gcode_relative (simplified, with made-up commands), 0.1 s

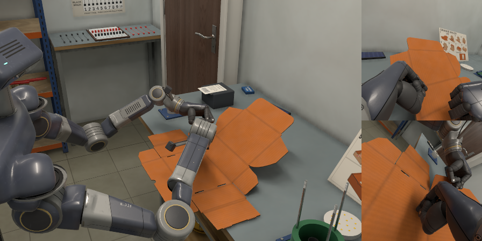R 593 34 16, 23 7 -97, 16 98 11, 0, tips 21 44 80, 18 43 123, 6 43 74, -10 40 66, -22 39 60. L 672 114 82, 8 -81 -58, -96 10 -27, 0, tips 21 -43 81, 18 -43 123, 6 -43 74, -10 -40 66, -22 -38 60. Base. Camera 117 -898 727, 36 81 -47, 91 -40 0

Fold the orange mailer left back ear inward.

T1 M100 (index) -0.3 2.3 0.7
T2 G91 G1 X-12.7 Y3.6 Z6.4 A5.2 B-2.2 C-3.2 S0.0
T2 M100 (thumb) 0.6 0.9 1.0
T2 M100 (index) 0.7 -1.4 0.5
